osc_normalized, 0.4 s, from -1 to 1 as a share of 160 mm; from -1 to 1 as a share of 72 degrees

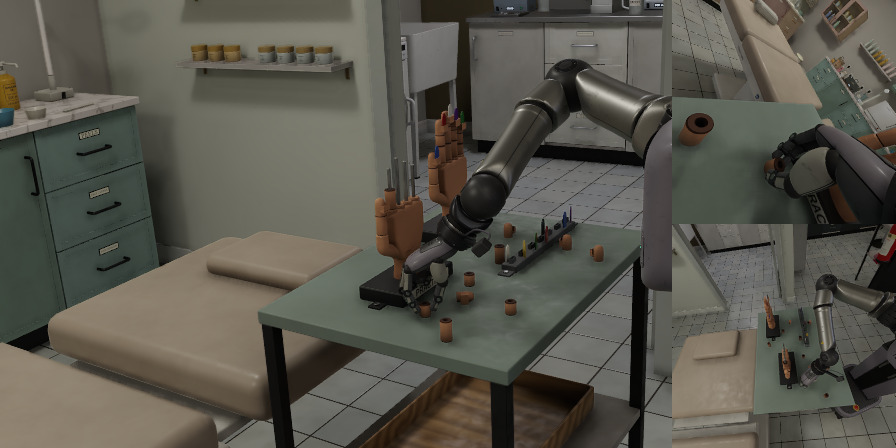R 458 -87 880, 0 0 -100, 98 19 0, 12, tips 13 28 104, 20 53 105, 5 52 105, -8 34 54. Base. Camera 93 1188 1468, 35 -88 -31, -94 -34 -8

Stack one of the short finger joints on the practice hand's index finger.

[-0.001, 0.001, 0.136, 0.000, 0.000, 0.000, 1.00, 0.001, 0.006, -0.003, 0.000, -0.008, -0.004, 0.000, -0.006, -0.004, 0.000, 0.000, -0.008, 0.000, 0.000, 0.000]
